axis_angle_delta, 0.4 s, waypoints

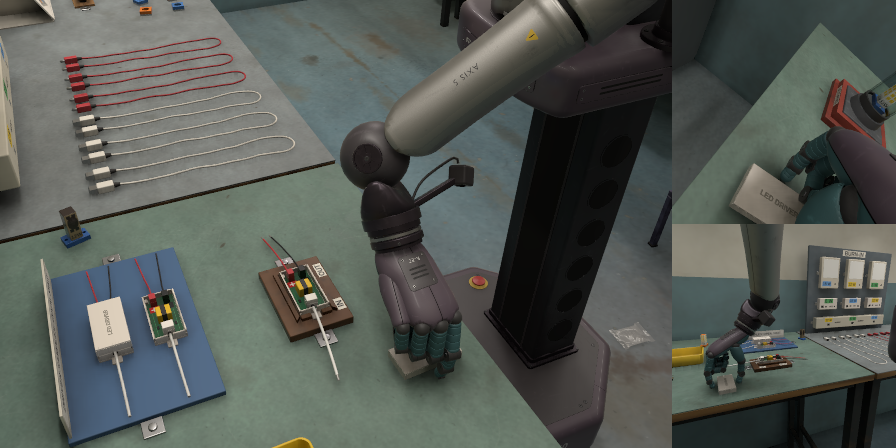R 426 356 17, 0 0 -100, -6 100 0, 32, tips 15 15 125, 15 79 126, 6 44 74, -10 40 66, -21 39 59. Base. Camera 720 787 615, -30 -72 -63, -92 39 0

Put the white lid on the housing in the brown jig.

position: 0.0 0.0 0.0; gripper: 2.5; thumb: 0.0 0.5 0.0; index: 0.0 -0.5 0.0; middle: 0.0 0.0 0.0; ring: 0.0 0.0 0.0; little: 0.0 0.0 0.0
base: 0.0 0.0 0.0
